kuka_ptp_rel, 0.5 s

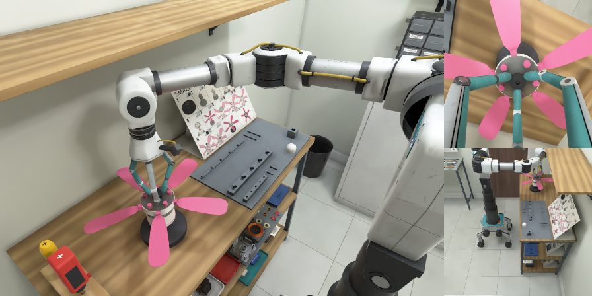R joints 87 0 -88 60 -94 89 159, 561 154 970, -1 0 -100, 16 99 0, 27, tips 0 -21 199, 17 9 200, -18 9 200. Torso joints 407. Base. Camera 95 470 1544, 47 -63 -61, -80 -60 0

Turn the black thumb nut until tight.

PTP_REL {A1 0.63, A2 -0.14, A3 -0.69, A4 -0.16, A5 0.73, A6 -0.03, A7 -48.88}
GRIP(33.4)
SET_thumb({thumb_x 0.0, thumb_y -2.1, thumb_z 0.2})
SET_index({index_x 3.1, index_y 2.1, index_z 0.3})
SET_middle({middle_x -2.1, middle_y 0.8, middle_z 0.2})
